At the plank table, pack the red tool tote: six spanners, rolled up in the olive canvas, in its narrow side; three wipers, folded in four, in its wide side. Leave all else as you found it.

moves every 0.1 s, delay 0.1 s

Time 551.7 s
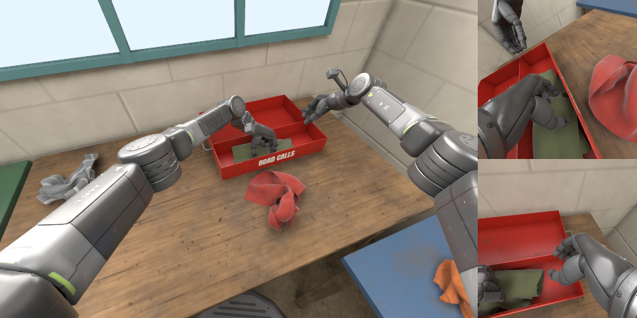C549 R564614401446584496514514598030t515524624i521569625m504570625r487570622l473572609e590565301 L524635375508598480406501466035t517490625i516423625m506456570r491459562l479460556e456576314 E504546

L495504503503500502500m500500502l500500502
L495503504504500502500t498498500i499501500r500500501
L495503504504499502500r500500501
L496503504503499502500m500500501
L496502502503500501500
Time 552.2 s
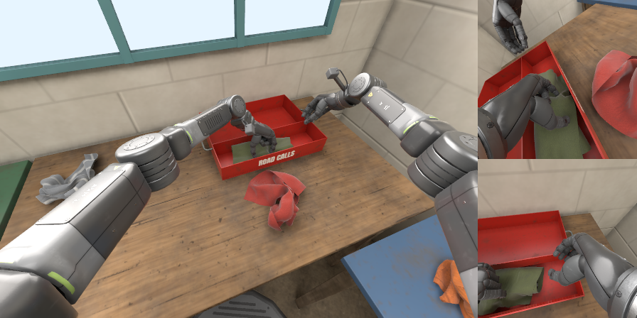C549 R564614401446584496514514598030t515524624i521569625m504570625r487570622l473572609e590565301 L523635377506599485406500465035t517489625i516422625m506456572r490459564l478461558e455576315 E504546

L497502501502500501500
hold
Lr500500501
R499499499
hold
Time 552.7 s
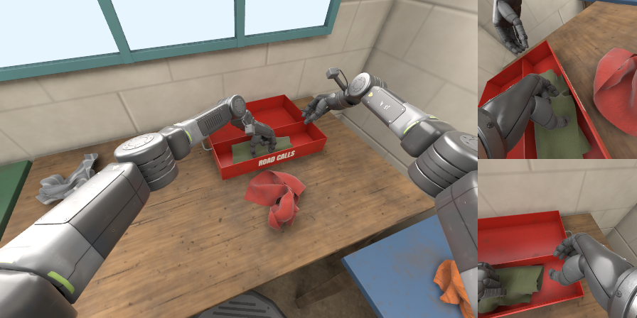C549 R564614401446584496514514598030t515524624i521569625m504570625r487570622l473572609e590565301 L523635377505599487406500466035t517489625i515422625m506456573r490459565l478461558e455576315 E504546

L497503501501500501500
L496502502502500501500
L496502503503500502500
L495503503504499502500
L496503503504499502500
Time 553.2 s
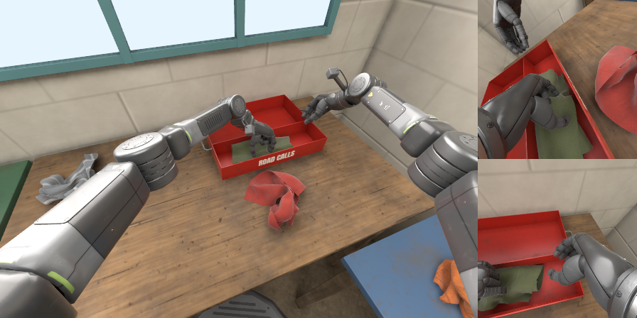C549 R564614401446584496514514598030t515524624i521569625m504570625r487570622l473572609e590565301 L523635379504599490406500466035t517489625i516422625m506456573r490459565l478461558e454575315 E504546

L495503503503500502500
L496503503502500501500
L496503502
hold
hold
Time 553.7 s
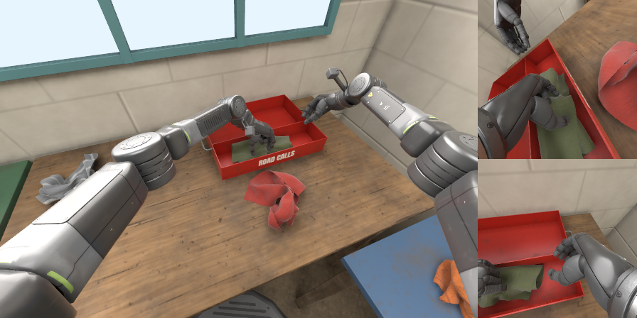C549 R564614401446584496514514598030t515524624i521569625m504570625r487570622l473572609e590565301 L522635380503600493406501466034t517489625i515423625m506456573r490459565l478461558e453575315 E504546

hold
L497501499
L497499499
L497497499
L498496499
L498493498
